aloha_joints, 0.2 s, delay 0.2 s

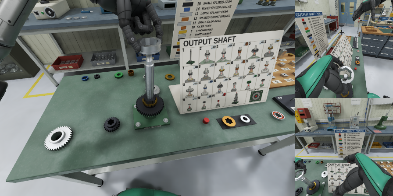R joints 124 69 -61 93 -71 86 -132, 501 -259 461, 0 61 -79, 100 0 0, 96, tips 15 -12 123, 21 106 124, 4 106 125, -13 107 122, -28 104 102. L joints 92 42 -47 100 110 -81 26, 474 41 316, -42 -42 -80, -70 71 0, 35, tips 15 -12 125, 15 -81 125, 6 -45 63, -10 -43 56, -22 -42 51. Torso joints 155. Base. Camera 192 9 431, 66 9 -75, 11 -99 -3
[1.606, 0.741, -0.821, 1.750, 1.913, -1.406, 0.458, 0.37, 0.015, -0.012, 0.125, 0.015, -0.081, 0.125, 0.006, -0.045, 0.063, -0.010, -0.043, 0.056, -0.022, -0.042, 0.051, 2.172, 1.198, -1.067, 1.624, -1.235, 1.500, -2.312, 1.00, 0.015, -0.012, 0.123, 0.021, 0.106, 0.124, 0.004, 0.106, 0.125, -0.013, 0.107, 0.122, -0.028, 0.104, 0.102, 0.155, 0.000, 0.000, 0.000]

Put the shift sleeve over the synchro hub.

[1.438, 0.825, -0.877, 1.859, 1.861, -1.262, 0.376, 0.21, 0.018, -0.042, 0.118, 0.018, -0.052, 0.120, 0.006, -0.044, 0.063, -0.010, -0.043, 0.056, -0.021, -0.042, 0.051, 2.176, 1.197, -1.065, 1.622, -1.235, 1.503, -2.311, 1.00, 0.015, -0.012, 0.123, 0.021, 0.106, 0.124, 0.004, 0.106, 0.125, -0.013, 0.107, 0.122, -0.028, 0.104, 0.102, 0.154, 0.000, 0.000, 0.000]
